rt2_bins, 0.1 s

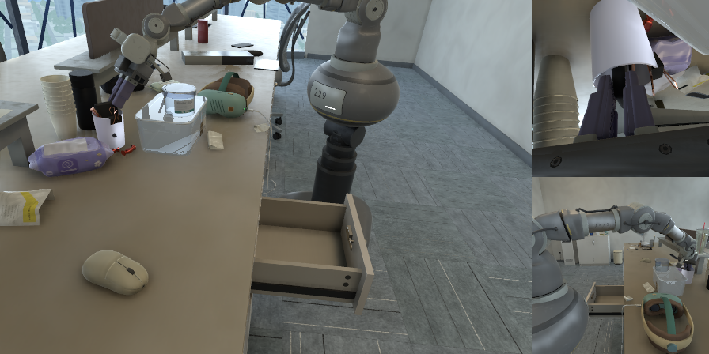R 807 -197 867, 62 8 -78, -8 100 5, 13. Camera 1158 752 1221, -61 -61 -51, -74 67 8

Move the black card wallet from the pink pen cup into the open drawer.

0 128 133 129 116 128 129 255
